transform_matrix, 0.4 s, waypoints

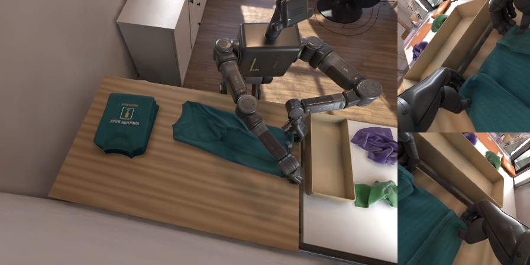R 622 98 17, -3 -14 -99, 19 97 -14, 16, tips 15 30 125, 21 63 126, 4 58 126, -13 58 122, -28 62 109. L 415 158 19, -7 -10 -99, -59 -80 12, 33, tips 15 -25 125, 21 -80 126, 4 -65 125, -12 -63 122, -28 -66 109. Base. Camera 842 -348 1070, -40 0 -92, 2 100 -1
right matrix: -0.982 0.187 -0.029 0.622 0.189 0.972 -0.141 0.098 0.002 -0.144 -0.990 0.017; gripper: 0.016; thumb: 0.015 0.030 0.125; index: 0.021 0.063 0.126; middle: 0.004 0.058 0.126; ring: -0.013 0.058 0.122; little: -0.028 0.062 0.109
left matrix: 0.804 -0.590 -0.069 0.415 -0.594 -0.798 -0.102 0.158 0.005 0.123 -0.992 0.019; gripper: 0.033; thumb: 0.015 -0.025 0.125; index: 0.021 -0.080 0.126; middle: 0.004 -0.065 0.125; ring: -0.012 -0.063 0.122; little: -0.028 -0.066 0.109
base: 0.000 0.000 0.000

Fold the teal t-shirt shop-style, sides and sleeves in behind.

right matrix: -0.982 0.187 -0.030 0.621 0.189 0.970 -0.152 0.091 0.001 -0.155 -0.988 0.015; gripper: 0.000; thumb: 0.015 0.038 0.125; index: 0.021 0.053 0.126; middle: 0.004 0.048 0.126; ring: -0.013 0.049 0.122; little: -0.028 0.053 0.109
left matrix: 0.801 -0.592 -0.091 0.409 -0.599 -0.791 -0.122 0.152 0.000 0.152 -0.988 0.015; gripper: 0.009; thumb: 0.015 -0.033 0.125; index: 0.021 -0.079 0.126; middle: 0.004 -0.057 0.125; ring: -0.012 -0.053 0.121; little: -0.028 -0.058 0.109
